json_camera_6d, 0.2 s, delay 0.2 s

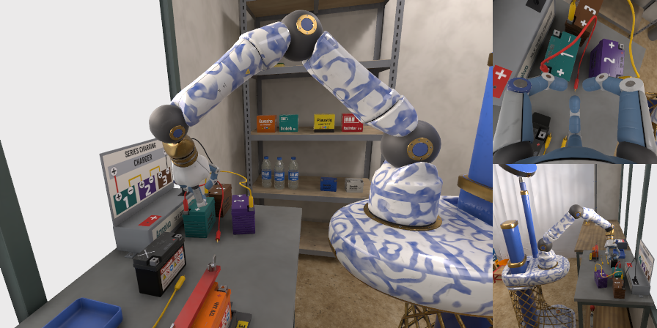R -119 78 682, 12 62 78, 96 14 -26, 26, tips 0 -21 132, 18 11 132, -18 10 132. Base. Camera 393, -4 -97 -26
{"arm": {"position": [-0.119, 0.078, 0.682], "rotation": [0.270, -0.772, 0.576, 0.955, 0.140, -0.259], "gripper": 0.026, "thumb": [0.000, -0.021, 0.132], "index": [0.018, 0.011, 0.132], "middle": [-0.018, 0.010, 0.132]}, "base": [0.000, 0.000, 0.000]}

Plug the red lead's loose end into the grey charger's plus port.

{"arm": {"position": [-0.089, 0.132, 0.686], "rotation": [-0.193, -0.468, 0.863, 0.981, -0.106, 0.162], "gripper": 0.026, "thumb": [0.000, -0.021, 0.132], "index": [0.019, 0.011, 0.132], "middle": [-0.019, 0.010, 0.133]}, "base": [0.000, 0.000, 0.000]}
